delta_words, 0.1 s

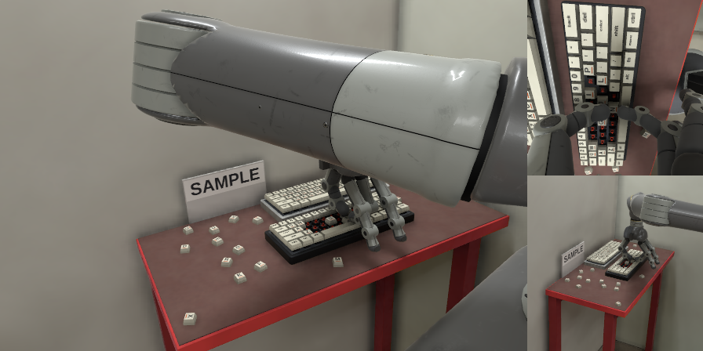R 144 405 729, 1 100 -1, 44 -1 -90, 10, tips 0 -20 158, 30 110 168, 0 13 160, -30 110 168. Camera 443, -3 38 92, 100 8 0

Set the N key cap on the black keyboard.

R right 0 tipaway 0 open 11t500493500i500502498m500508500r500502498
